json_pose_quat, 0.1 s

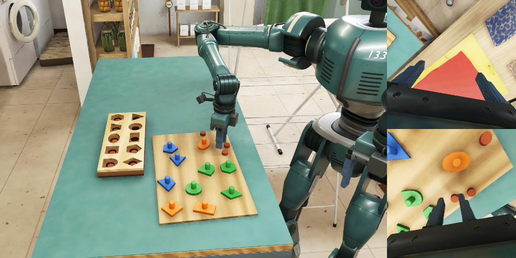R 360 -266 58, 1 -3 -100, -91 -42 0, 30. L 479 254 240, 0 0 -100, 0 100 0, 110. Base. Camera 1133 421 755, -58 -62 -53, -73 69 0
{"right": {"position": [0.360, -0.266, 0.058], "rotation": [0.007, 0.843, -0.538, 0.012], "gripper": 0.030}, "left": {"position": [0.479, 0.254, 0.240], "rotation": [0.000, -0.001, 1.000, 0.000], "gripper": 0.110}, "base": [0.000, 0.000, 0.000]}

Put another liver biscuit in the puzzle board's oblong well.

{"right": {"position": [0.351, -0.257, 0.046], "rotation": [0.004, 0.844, -0.537, 0.003]}, "left": {"position": [0.480, 0.254, 0.240]}}
